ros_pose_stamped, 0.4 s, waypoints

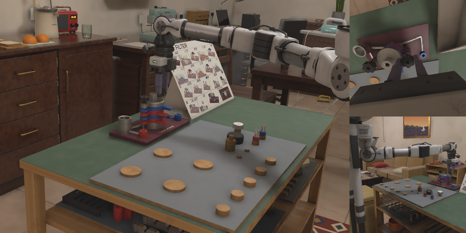R 917 -97 136, 1 0 -100, 20 -98 0, 32. Base. Camera -31 969 497, 61 -73 -31, -76 -65 6
pose: {position: {x: 0.9170, y: -0.0968, z: 0.1357}, orientation: {x: -0.995, y: -0.102, z: -0.004, w: 0.001}}
gripper: {position: 0.0319}
base: {forward: 0.0000, left: 0.0000, turn_left: 0.000}

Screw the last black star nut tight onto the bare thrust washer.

pose: {position: {x: 0.9154, y: -0.0984, z: 0.1336}, orientation: {x: -0.933, y: 0.360, z: 0.001, w: -0.002}}
gripper: {position: 0.0005}
base: {forward: -0.0001, left: 0.0000, turn_left: 0.000}
